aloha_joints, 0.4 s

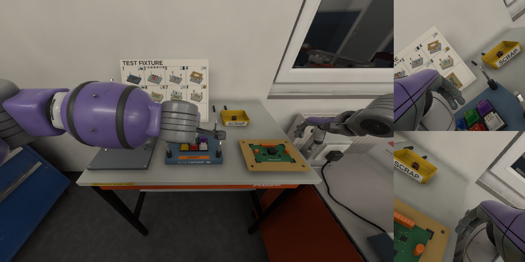R joints 133 82 -105 110 61 -54 45, 538 -389 69, 5 -3 -100, 99 -11 5, 56, tips 15 11 124, 24 82 125, 6 82 125, -10 40 66. L joints 127 29 -97 121 39 -85 92, 540 11 100, 24 0 -97, -97 7 -24, 43, tips 15 -18 125, 24 -75 125, 6 -76 126, -10 -40 66. Torso joints 319. Base. Head 0 40. Camera 200 0 409, 76 0 -65, 0 -100 0
[2.211, 0.513, -1.693, 2.106, 0.674, -1.476, 1.612, 0.45, 0.015, -0.018, 0.125, 0.024, -0.075, 0.125, 0.006, -0.076, 0.126, -0.010, -0.040, 0.066, 2.318, 1.423, -1.829, 1.919, 1.071, -0.941, 0.784, 0.58, 0.015, 0.011, 0.124, 0.024, 0.082, 0.125, 0.006, 0.082, 0.125, -0.010, 0.040, 0.066, 0.319, 0.000, 0.000, 0.000, 0.001, 0.704]

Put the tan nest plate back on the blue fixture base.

[2.211, 0.512, -1.693, 2.107, 0.674, -1.478, 1.613, 0.44, 0.015, -0.018, 0.125, 0.024, -0.076, 0.125, 0.006, -0.076, 0.126, -0.010, -0.040, 0.066, 2.297, 1.455, -1.835, 1.921, 1.082, -0.951, 0.764, 0.58, 0.015, 0.011, 0.124, 0.024, 0.082, 0.125, 0.006, 0.082, 0.125, -0.010, 0.040, 0.066, 0.319, 0.000, 0.000, 0.000, 0.000, 0.704]
